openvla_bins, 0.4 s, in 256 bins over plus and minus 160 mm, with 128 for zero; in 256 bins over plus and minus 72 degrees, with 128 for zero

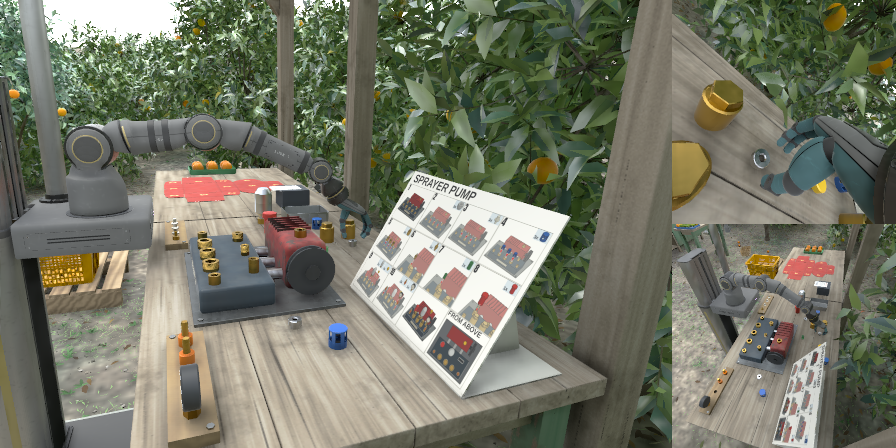R 52 30 1289, -3 96 27, 98 -2 18, 41, tips 13 12 105, 20 66 105, 5 66 105. Base. Camera 412, 3 -96 -27

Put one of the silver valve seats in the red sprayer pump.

127 140 139 128 127 127 130 128 128 128 128 128 128 128 128 128 128 128 128
